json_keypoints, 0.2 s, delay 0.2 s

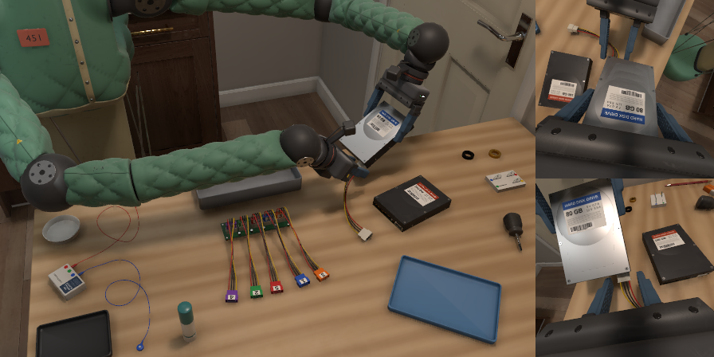R 624 607 68, -13 78 -62, 99 17 0, 41. L 570 699 130, 8 -42 -91, -99 -17 0, 102. Camera 1407 99 863, -69 25 -67, 34 94 0
{"right": {"points": [639.5, 514.0, 142.5, 593.5, 602.0, 68.4, 654.1, 612.3, 68.5]}, "left": {"points": [561.0, 748.8, 238.8, 510.0, 688.3, 129.9, 630.1, 708.9, 130.4]}}

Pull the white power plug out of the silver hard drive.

{"right": {"points": [639.9, 513.3, 142.4, 613.7, 604.7, 68.3, 634.8, 608.2, 68.4]}, "left": {"points": [560.9, 749.4, 240.2, 514.9, 689.2, 131.6, 625.1, 708.1, 132.0]}}
